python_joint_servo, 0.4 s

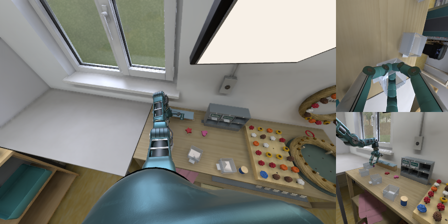R joints 16 44 52 -19 -96 -146, 506 -140 73, -47 25 -84, -42 78 47, 0, tips 0 -7 152, 6 3 152, -9 5 152. Torso joints 698. Base. Camera 101 -25 787, 59 -21 -78, -33 -94 0
arm.servo_j([0.276, 0.762, 0.909, -0.326, -1.669, -2.545])
arm.gripper.move(0.000)
arm.move_thumb(0.000, -0.007, 0.152)
arm.move_index(0.006, 0.003, 0.152)
arm.move_middle(-0.009, 0.005, 0.152)
torso.move(0.698)
base.move(0.000, 0.000, 0.000)

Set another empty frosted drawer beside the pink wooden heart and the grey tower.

arm.servo_j([0.277, 0.771, 0.801, -0.324, -1.575, -2.507])
arm.gripper.move(0.014)
arm.move_thumb(0.000, 0.011, 0.141)
arm.move_index(-0.017, -0.010, 0.134)
arm.move_middle(0.015, -0.008, 0.135)
torso.move(0.723)
